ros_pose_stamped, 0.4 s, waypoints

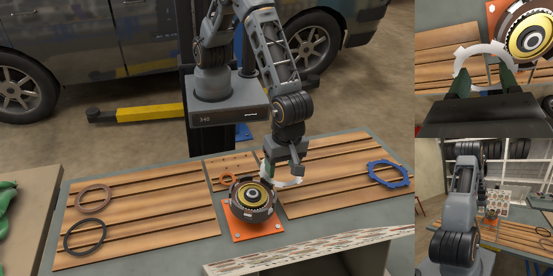R 511 125 129, 0 0 -100, 12 -99 0, 56. Base. Camera 1009 -102 673, -77 5 -64, 11 99 -5
pose: {position: {x: 0.5114, y: 0.1250, z: 0.1286}, orientation: {x: -0.998, y: -0.058, z: -0.001, w: 0.002}}
gripper: {position: 0.0565}
base: {forward: 0.0000, left: 0.0000, turn_left: 0.000}

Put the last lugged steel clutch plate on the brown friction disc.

pose: {position: {x: 0.5515, y: 0.0468, z: 0.1182}, orientation: {x: -0.999, y: -0.052, z: -0.001, w: 0.000}}
gripper: {position: 0.0590}
